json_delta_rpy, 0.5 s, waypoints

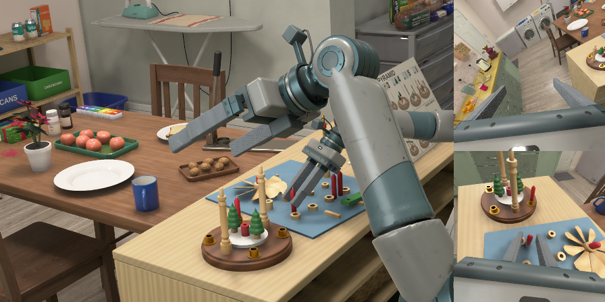R 673 -180 55, 44 55 -71, 78 -62 0, 36. L 460 554 491, 86 1 -52, -21 -91 -36, 128. Base. Camera -105 1473 876, 47 -81 -35, -88 -47 -9

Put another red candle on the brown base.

{"right": {"position": {"x": 0.7, "y": 1.2, "z": -1.2}, "rotation": {"roll": 0.0, "pitch": -0.1, "yaw": -0.1}, "grip": 0.00}, "left": {"position": {"x": -0.1, "y": 0.3, "z": 0.0}}, "base": {"forward": -0.1, "left": 0.4, "turn_left": 0.1}}
